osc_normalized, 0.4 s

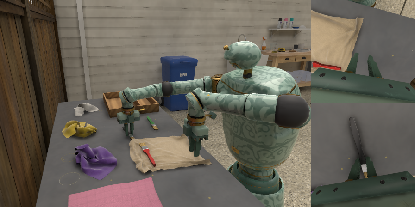R 672 -240 16, 0 0 -100, -99 -13 0, 17. L 499 158 102, 0 0 -100, 2 100 0, 27. Base. Camera 886 816 563, -31 -89 -33, -94 33 0

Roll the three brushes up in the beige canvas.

[-0.003, -0.101, 0.119, 0.000, 0.000, 0.000, 0.77, 0.000, 0.000, 0.000, 0.000, 0.000, 0.000, 0.50, 0.000, 0.000, 0.000]
